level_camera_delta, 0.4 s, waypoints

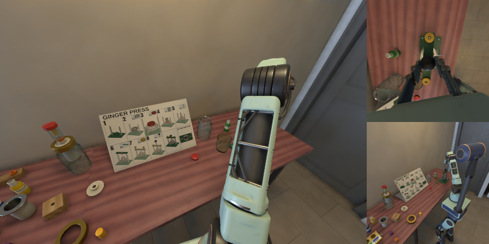R 421 438 596, 9 99 8, 68 0 -74, 42. Base. Camera 1575, 0 60 80, 100 0 0

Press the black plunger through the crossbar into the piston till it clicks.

R500519501499500501489
